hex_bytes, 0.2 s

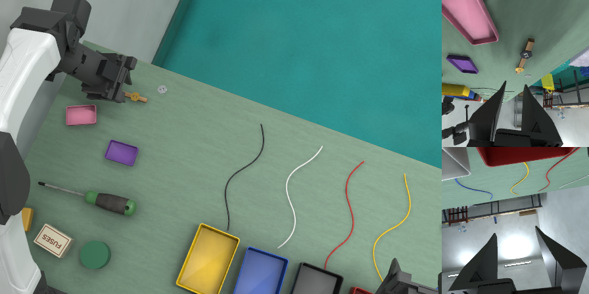R 323 852 0, 29 38 88, -95 3 30, 75. L -194 921 345, 61 78 -13, 31 -8 95, 35. Camera 975, 0 97 24, 100 0 0

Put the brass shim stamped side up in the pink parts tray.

80080080080080080000081981886A8337F87E3888
